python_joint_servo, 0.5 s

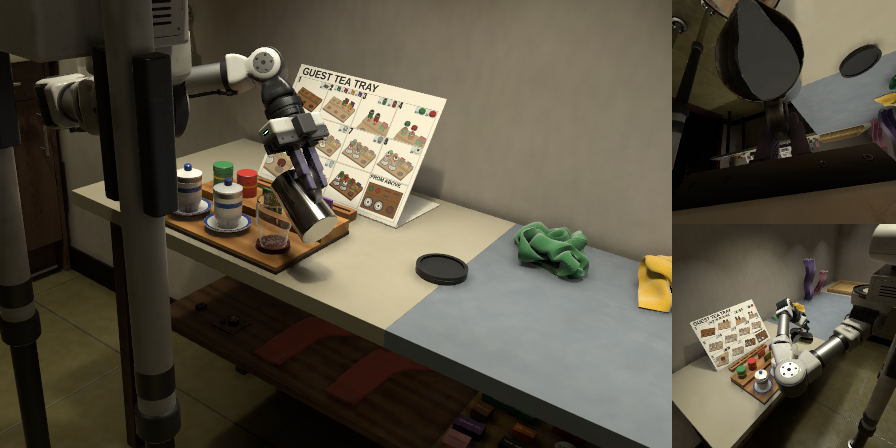R joints -79 76 85 135 67 74 -132, 541 -76 187, -14 -64 -75, 98 -21 0, 15. Torso joints 682. Base. Camera -327 -719 611, 75 51 -42, 59 -80 7
arm.servo_j([-1.373, 1.328, 1.490, 2.364, 1.170, 1.300, -2.310])
arm.gripper.move(0.015)
torso.move(0.682)
base.move(0.000, 0.000, 0.000)

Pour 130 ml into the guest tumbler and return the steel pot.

arm.servo_j([-1.393, 1.304, 1.482, 2.347, 1.128, 1.308, -2.276])
arm.gripper.move(0.000)
